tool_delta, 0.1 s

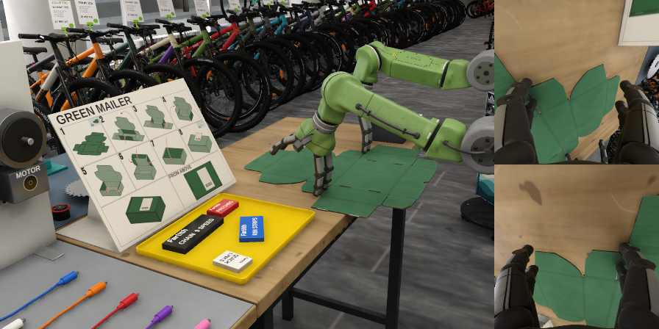R 275 465 1509, -29 96 4, 82 27 -51, 126, tips 18 -74 147, 18 73 147, -18 74 147, -18 -74 147. L 113 444 1211, -32 83 45, -65 -54 54, 126, tips 18 74 147, 18 -76 146, -18 -74 146, -18 74 147. Base. Camera 1341, -1 34 94, 100 4 0

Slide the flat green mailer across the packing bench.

R496503485499500500500t500500500i500506497m500500500r500500500 L496508484500500500490t500490500i500511500m500510500r500490500 B500500500
